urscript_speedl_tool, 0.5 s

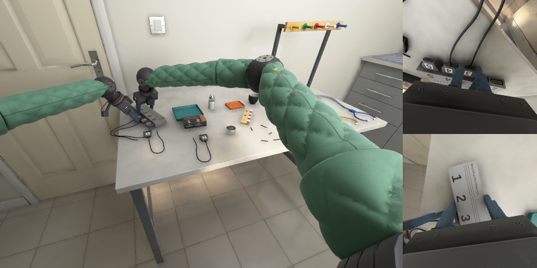R -298 455 849, -27 91 31, 74 -1 68, 65. L -334 466 778, 33 89 31, -70 1 71, 26. Camera 491, 0 59 81, 100 0 0

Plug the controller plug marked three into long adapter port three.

speedl(in_tool([0.000, -0.009, 0.002, 0.03, 0.00, 0.00]), a=5) # right
rq_move(128) # right
speedl(in_tool([-0.013, -0.002, 0.008, 0.00, -0.02, -0.01]), a=5) # left
rq_move(255) # left
